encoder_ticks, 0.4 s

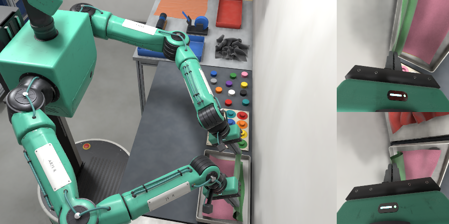R joints 73 48 -77 88 56 -64 -47, 764 -320 106, 56 0 -83, -83 -1 -56, 2. L joints 83 -2 -91 63 52 -73 -19, 761 -110 108, 56 0 -83, -83 0 -56, 2. Torso joints 606. Base. Camera 637 -817 1092, -13 65 -75, 98 19 0
2877,2593,1176,3046,2683,1320,1515,2,2988,2028,1010,2763,2637,1222,1836,2,606,0,0,2048

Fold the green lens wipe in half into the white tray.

2837,2627,1172,3109,2620,1354,1572,0,2967,2048,985,2836,2576,1218,1908,0,606,0,0,2048
